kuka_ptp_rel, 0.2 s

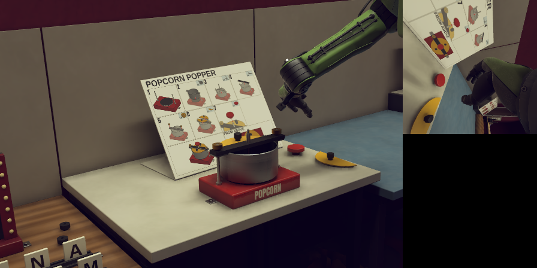R joints -35 62 105 -95 77, 204 -604 158, -52 -44 -73, 47 -86 18, 42, tips 15 18 124, 24 75 126, 6 75 125, -10 40 66. Torso joints 892. Base. Camera 430 865 528, 4 -96 -28, -100 -3 -5

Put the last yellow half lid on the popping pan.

PTP_REL {A1 -3.17, A2 -2.88, A3 -0.55, A4 5.19, A5 2.61}
GRIP(42.4)
